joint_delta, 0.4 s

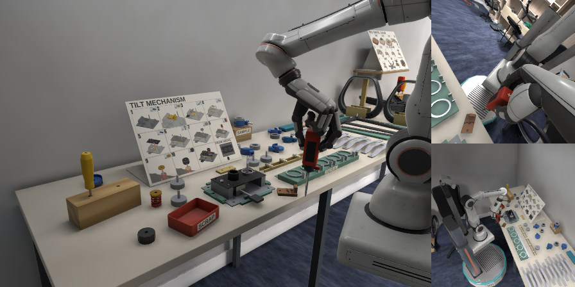R joints -2 -9 120 -51 131 128, 314 -24 196, 2 0 -100, -99 -10 -2, 36, tips 21 40 176, 33 96 178, 8 96 178, -14 61 80, -31 60 72. Torso joints 428. Base. Camera 134 880 476, 47 -83 -31, -87 -49 1

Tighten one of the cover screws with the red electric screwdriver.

R396584372375562332485t503536487i499482494m500480492r500500500l501500500 B500500500
